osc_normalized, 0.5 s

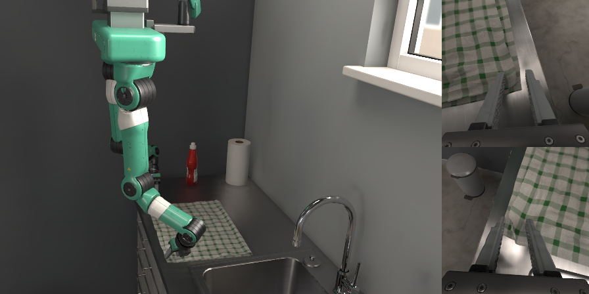R 129 -199 24, -11 65 -75, 99 17 0, 32. L 132 209 24, -11 -66 -75, -99 16 0, 32. Base. Camera -215 -1568 927, 33 89 -33, 94 -33 6

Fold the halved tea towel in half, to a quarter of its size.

[0.107, -0.011, 0.207, -0.260, -0.031, -0.170, 0.19, 0.105, 0.008, 0.206, 0.275, -0.024, 0.184, 0.21, 0.000, 0.000, 0.000]
